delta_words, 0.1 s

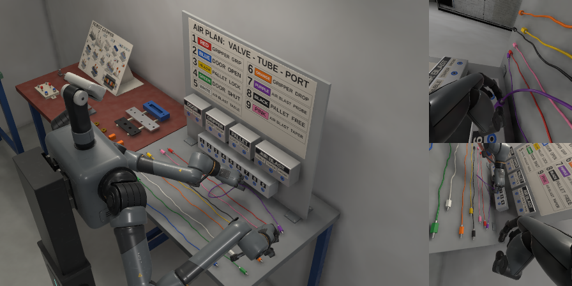R 199 1318 1042, 49 87 11, 0 -13 99, 8, tips 18 29 108, 26 64 109, 6 44 75, -13 40 67. L 104 1413 1441, 48 76 44, -79 16 59, 1, tips 16 -33 107, 25 -57 109, 6 -45 63, -14 -43 56. Base. Camera 1485, 0 63 77, 100 0 0

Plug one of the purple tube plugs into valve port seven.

R right 0 close 1t500500499i500499500m500500500r500500500 L right 8 up 2 away 9 ccw 1 tipleft 1 close 1t505488495i499513492m500500500r500500501 B500500500
